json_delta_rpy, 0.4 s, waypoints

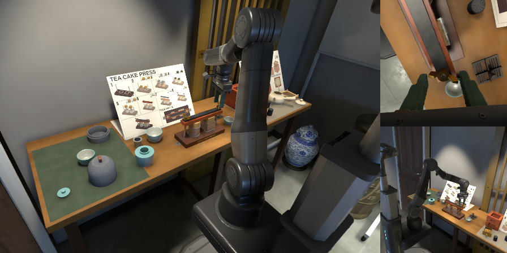R 469 -241 961, 0 0 -100, 97 -25 0, 46. Base. Camera -210 476 1472, 64 -52 -56, -59 -81 7

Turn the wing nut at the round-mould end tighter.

{"arm": {"position": {"x": 0.7, "y": 32.9, "z": 36.8}, "rotation": {"roll": 0.0, "pitch": 0.0, "yaw": 16.6}, "grip": 0.36}, "base": {"forward": 0.0, "left": -0.4, "turn_left": 0.0}}
